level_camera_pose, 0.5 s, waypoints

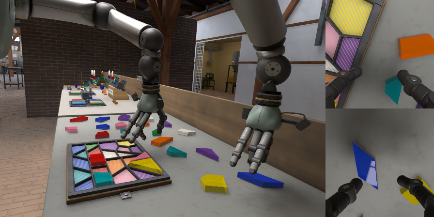R 263 223 511, -3 100 -3, -69 -4 -72, 52, tips 0 -36 145, 23 102 129, 0 34 147, -23 102 129. L -28 227 711, 5 99 11, 72 -11 68, 53, tips 0 36 145, 23 -103 129, 0 -34 147, -23 -103 129. Base. Camera 298, 1 19 98, 100 -5 0
R566556378497600497431496428052t500500500i500500500m500500500r500500500 L493557428505599511572489568053t500500500i500500500m500500500r500500500 B500500500

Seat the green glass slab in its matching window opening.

R566556378497600497431496428053 L494557447505600507470495595053t500501500m500500501
